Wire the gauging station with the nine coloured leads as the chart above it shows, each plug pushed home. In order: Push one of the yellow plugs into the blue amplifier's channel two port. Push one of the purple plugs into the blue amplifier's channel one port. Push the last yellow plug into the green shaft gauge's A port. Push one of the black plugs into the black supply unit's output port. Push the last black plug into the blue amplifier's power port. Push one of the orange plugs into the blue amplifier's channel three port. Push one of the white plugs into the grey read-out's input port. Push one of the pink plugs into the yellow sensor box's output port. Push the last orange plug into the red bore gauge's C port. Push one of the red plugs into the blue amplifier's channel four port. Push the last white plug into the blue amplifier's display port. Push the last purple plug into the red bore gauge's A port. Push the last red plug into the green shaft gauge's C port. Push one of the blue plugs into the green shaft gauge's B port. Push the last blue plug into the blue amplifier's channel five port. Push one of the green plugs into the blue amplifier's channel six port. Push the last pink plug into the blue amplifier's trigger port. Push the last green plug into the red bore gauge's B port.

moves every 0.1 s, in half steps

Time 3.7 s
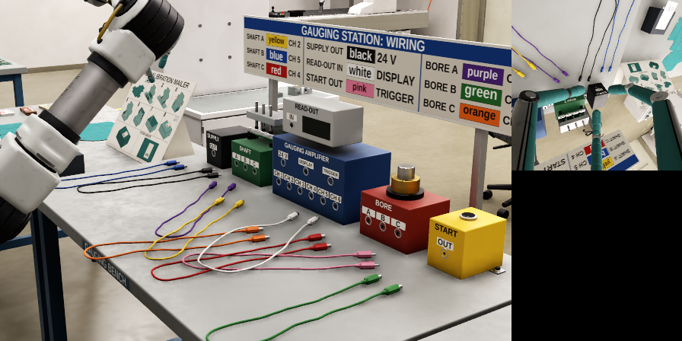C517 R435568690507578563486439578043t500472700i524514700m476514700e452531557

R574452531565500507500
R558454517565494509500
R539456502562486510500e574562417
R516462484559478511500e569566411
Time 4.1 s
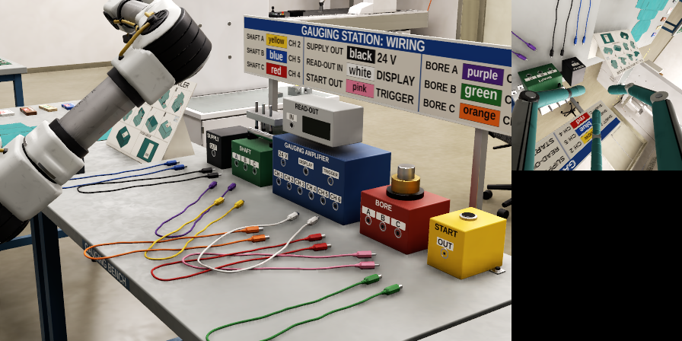C517 R446559695503551586489415551043t500472700i524514700m476514700e464539545

R491472463557468513500e564570408
R464480444555460512500e561576406
R436482426552450507500e554578408
R410474422550444496500e541568427
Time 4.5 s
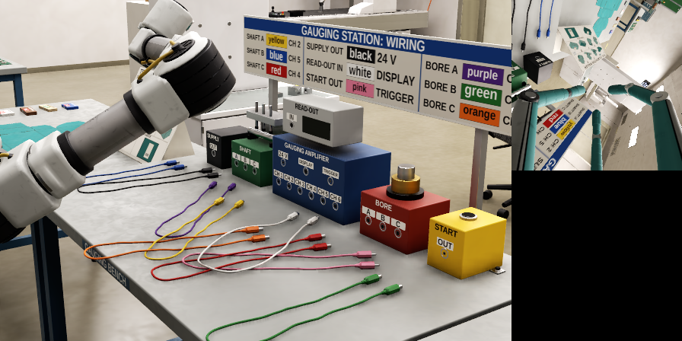C517 R444553690487526596488404525043t500472700i524514700m476514700e474549530

R390458425548440476500
R381448439548442457500
R377444453549446441500e513526504
R380454460550450432500e510522522
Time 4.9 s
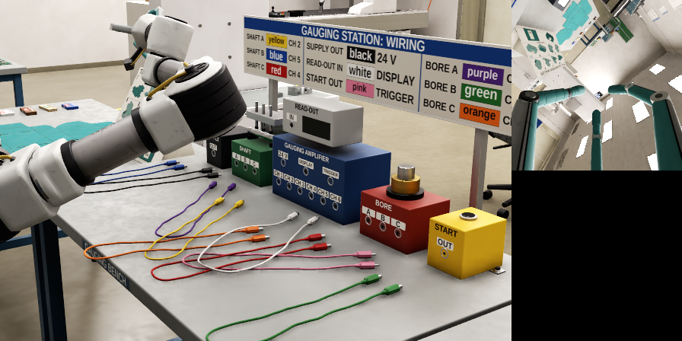C517 R426545678459505591473404493043t500472700i524514700m476514700e477556525

R386476462546452425500e507516530
R391502460543454422500e509516530
R402530459537456420500e506516532
R416558461532458418500e508516532
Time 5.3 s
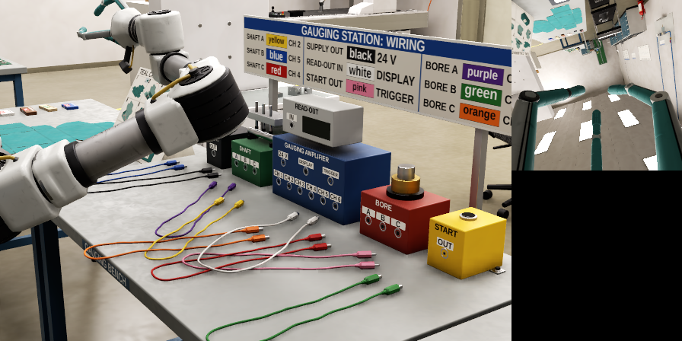C517 R404542669436505577441432456043t500472700i524514700m476514700e478558530

R439580467526460416500e506516534
R458598473520464416500
R480612479516468415500
R503620486511474415500
